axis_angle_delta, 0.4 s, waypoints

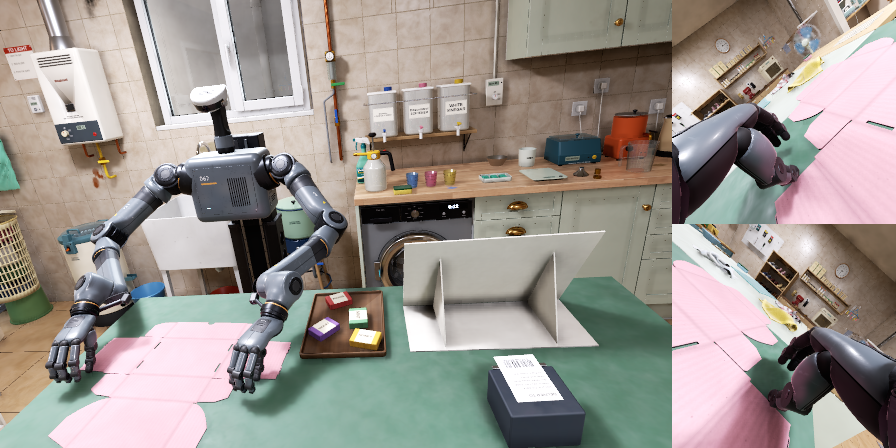R 723 -200 27, 38 5 -92, 91 17 39, 42, tips 18 19 123, 26 77 125, 6 77 124, -15 77 121. L 758 234 27, 35 -12 -93, -88 31 -37, 41, tips 16 -20 124, 26 -77 125, 6 -77 125, -15 -77 121. Base. Camera 1386 548 614, -93 -12 -35, -9 99 -10

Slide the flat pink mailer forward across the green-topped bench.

right position: -4.7 -0.7 -0.2; rotation: 0.16 0.24 0.96 1.4; gripper: 4.9; thumb: -0.1 -0.6 0.1; index: 0.0 0.0 0.0; middle: 0.0 0.0 0.0; ring: 0.0 0.0 0.0
left position: -5.5 -0.6 -0.4; rotation: -0.23 -0.04 0.97 1.0; gripper: 5.0; thumb: 0.1 1.0 0.0; index: 0.0 0.0 0.0; middle: 0.0 0.1 0.0; ring: 0.0 0.0 0.0
base: 0.0 0.0 0.0
